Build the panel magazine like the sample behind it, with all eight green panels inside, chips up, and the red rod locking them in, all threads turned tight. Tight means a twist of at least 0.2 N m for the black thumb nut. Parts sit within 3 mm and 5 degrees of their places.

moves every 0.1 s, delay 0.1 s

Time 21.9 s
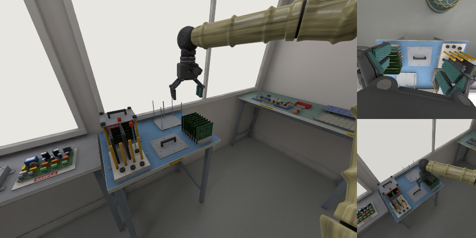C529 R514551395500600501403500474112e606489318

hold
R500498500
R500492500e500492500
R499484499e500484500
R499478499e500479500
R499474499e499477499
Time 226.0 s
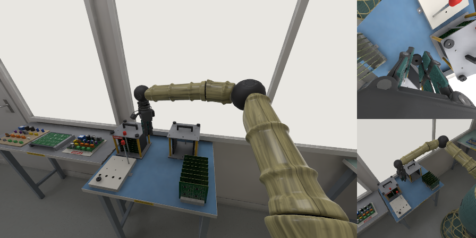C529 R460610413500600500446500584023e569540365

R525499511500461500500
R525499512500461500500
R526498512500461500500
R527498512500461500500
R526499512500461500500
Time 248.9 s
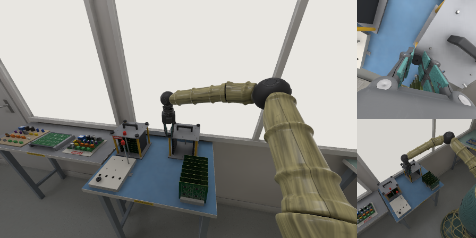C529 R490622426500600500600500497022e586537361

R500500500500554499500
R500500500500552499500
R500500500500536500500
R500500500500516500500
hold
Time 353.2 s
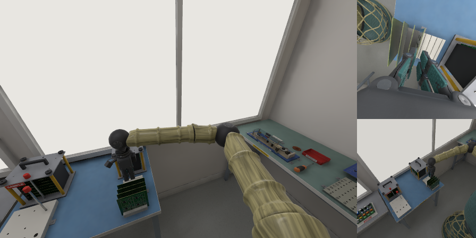C529 R441646364500600500465500594013e560591373

hold
hold
R500500500
hold
hold
hold
R499500500
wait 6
R500508500
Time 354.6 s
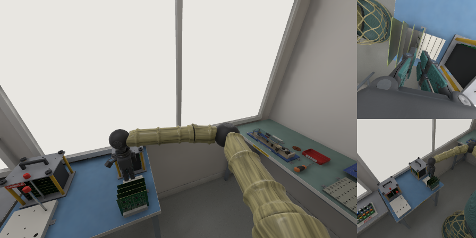C529 R440646364500600500465500594013e560591373

R500516499e502510500
R500521499e500516499
R500522500e501514499
R500519500e501509499
R500517499
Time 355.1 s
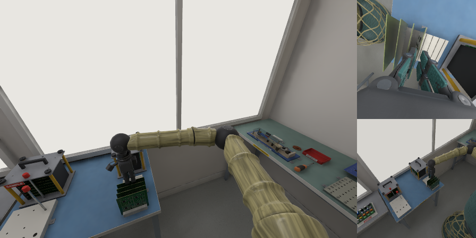C529 R440653364500600500465500594013e560595372

R500508500
hold
R500500499
R500500499501500500487
hold
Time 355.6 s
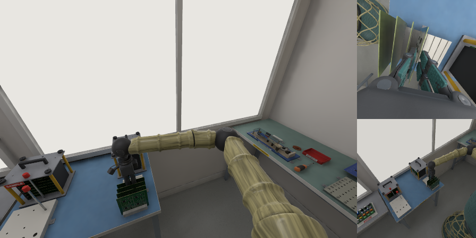C529 R441657364500600500465500594013e560597372

hold
hold
hold
hold
R499491500
R500481501499501501500
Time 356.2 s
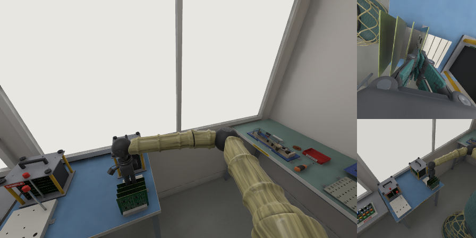C529 R441657364500600500466500594001e560597372

R505476505497503502500
R512479512493505503500
R524489524486511507500e539515495
R535502535479516510500e553528491
R542508542475519511500e557532487
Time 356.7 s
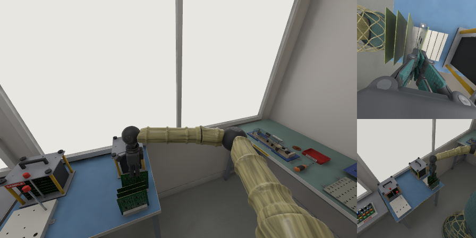C529 R448648371492599486477512596001e570596372

R543508543474520511500e554531484
R541506543475520512500e548530482
R540507542475520512500
R541507542475519511500
R541508543475519511500
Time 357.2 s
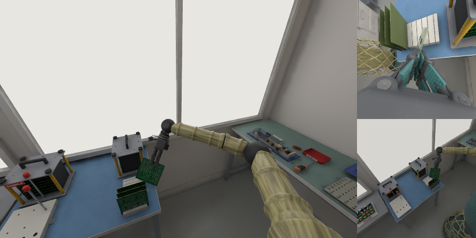C529 R470651394460578452503554584001e596612363

R539508544475520511500
R535508545475520511500e514528485
R528509550474521512500
R519512554474521512500
R508514557474520512500
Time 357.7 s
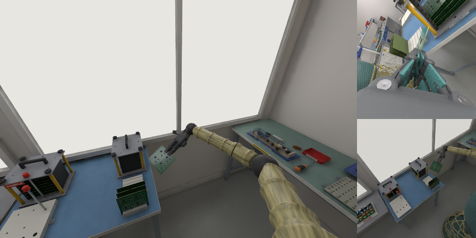C529 R489655419426539445512588546001e605625356

R497515556475519511500
R487514551478517510500
R480513542481515508500
R472508523487511505500
R467504506493507503500
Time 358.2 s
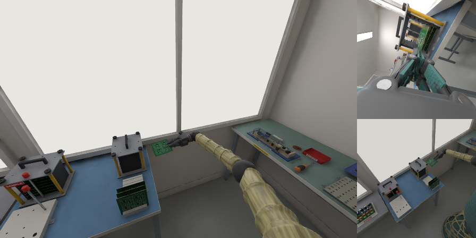C529 R487663446408503462502600505001e585636358

R465500494
R465499489
R471500490500500500500
R479500492
R489499495
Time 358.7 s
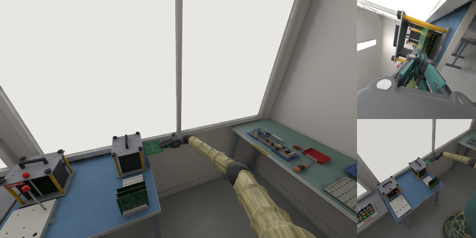C529 R471663444406500466500600501001e578640357

hold
hold
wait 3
R499499499
hold
hold
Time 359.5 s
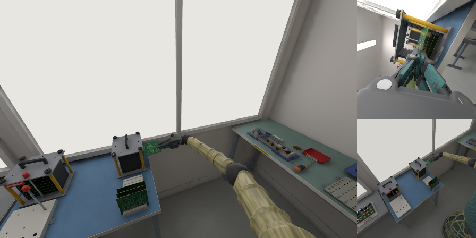C529 R469663443406500466500600501001e578640357

hold
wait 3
R494499497499500501500
R488499495499499502500
R485500494e489509497
R486500495e490512495
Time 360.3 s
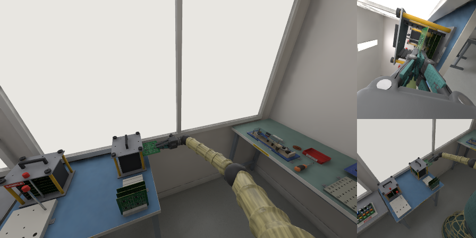C529 R466663442406498465498600500001e576641357

R487500494e493509496
R489500495
hold
R497499499
hold
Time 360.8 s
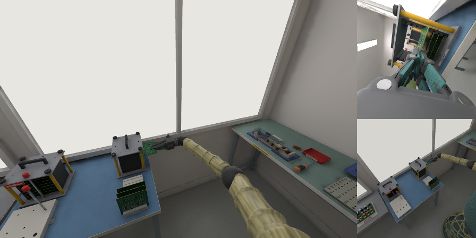C529 R461663440406498465498600500001e573645356

hold
R492499497
R483499493
R472500489
R468500487
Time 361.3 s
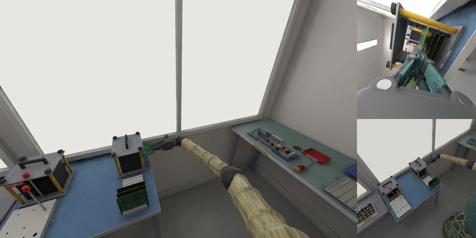C529 R456663438406498465498600500001e571645356

R472499489
R481499493
R490499496
R497500498500500500510
R500500500500500500503
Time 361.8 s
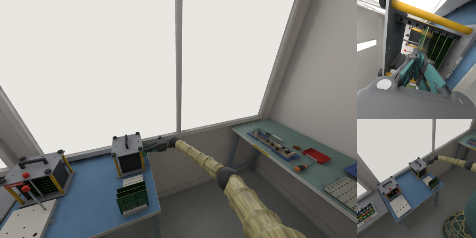C529 R445663434406498465498600500001e566647356

R503500501
R518499507
R532499512
R527495510
R509491503
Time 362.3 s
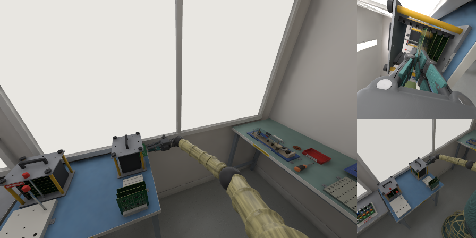C529 R454663437406499465498600500008e570646356

R489492496
R477497491
R472500488
R473500489
R476500491
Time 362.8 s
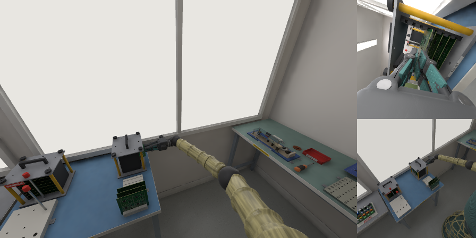C529 R446661434406498465498600500008e568646356

R479499492
R484499494
R489500496
R494500497
hold
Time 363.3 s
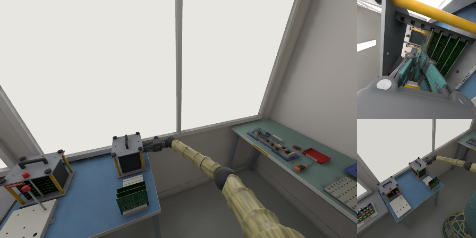C529 R437661431406498465498600500008e563647356

hold
hold
R506500502
R515500505
R527500510
R535499509501499500500
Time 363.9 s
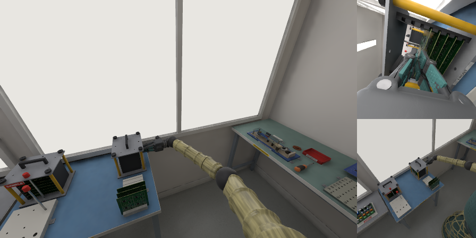C529 R442661432406499465498600500008e565646356

R538494495507495497500
R536489477513490494505
R536484464517486492500
R535484456520484491500
R531482452523482490500
